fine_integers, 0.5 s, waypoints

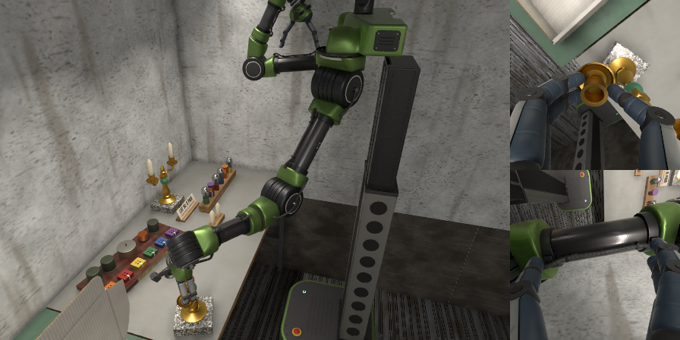R 270 -206 1615, 0 0 -100, 100 0 0, 126, tips 0 -75 146, 12 74 147, -12 74 147. L 441 656 1042, -1 1 -100, 73 -68 -1, 27, tips 0 23 145, 12 -21 146, -12 -21 146. Base. Camera 48 1271 1854, 24 -84 -49, -96 -27 -1
26965,-20609,161496,-22211,-22213,46,12610,0,-7484,14559,1152,7362,14674,-1151,7362,14674,44127,65553,104246,-28716,-12458,97,2704,0,2317,14485,1152,-2086,14639,-1152,-2107,14629,0,0,0

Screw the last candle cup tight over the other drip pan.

26932,-20649,161493,-22211,-22211,14,12610,0,-7483,14560,1152,7360,14675,-1152,7360,14675,44097,65490,104337,-22247,-22113,-35,3071,0,2376,14483,1152,-2286,14639,-1151,-2307,14629,-4,-2,-7
